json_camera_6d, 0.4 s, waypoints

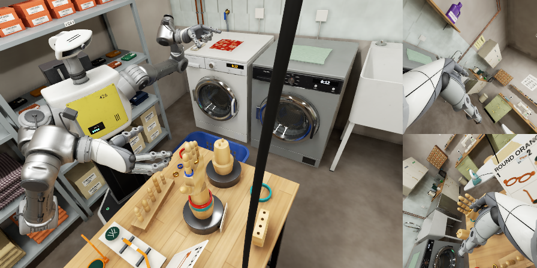R -129 21 625, 67 -31 67, 67 64 -38, 104, tips 9 -10 133, 25 112 135, 7 113 135, -11 113 131. L 34 -430 1052, 64 57 -52, -76 59 -29, 73, tips 9 10 133, 17 -111 135, 6 -47 84, -11 -44 81. Base. Camera 728, -12 -75 -65
{"right": {"position": [-0.129, 0.021, 0.625], "rotation": [0.313, -0.705, -0.636, 0.671, 0.638, -0.376], "gripper": 0.104, "thumb": [0.009, -0.010, 0.133], "index": [0.025, 0.112, 0.135], "middle": [0.007, 0.113, 0.135], "ring": [-0.011, 0.113, 0.131]}, "left": {"position": [0.034, -0.430, 1.052], "rotation": [-0.144, -0.578, -0.803, -0.758, 0.586, -0.285], "gripper": 0.073, "thumb": [0.009, 0.010, 0.133], "index": [0.017, -0.111, 0.135], "middle": [0.006, -0.047, 0.084], "ring": [-0.011, -0.044, 0.081]}, "base": [0.000, 0.000, 0.000]}

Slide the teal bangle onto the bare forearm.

{"right": {"position": [-0.129, 0.021, 0.625], "rotation": [0.312, -0.705, -0.637, 0.672, 0.638, -0.377], "gripper": 0.104, "thumb": [0.009, -0.010, 0.133], "index": [0.025, 0.112, 0.135], "middle": [0.007, 0.113, 0.135], "ring": [-0.011, 0.113, 0.131]}, "left": {"position": [0.037, -0.424, 1.050], "rotation": [-0.139, -0.578, -0.804, -0.771, 0.573, -0.278], "gripper": 0.066, "thumb": [0.010, 0.004, 0.134], "index": [0.016, -0.107, 0.136], "middle": [0.006, -0.047, 0.081], "ring": [-0.011, -0.043, 0.071]}, "base": [0.000, 0.000, 0.000]}
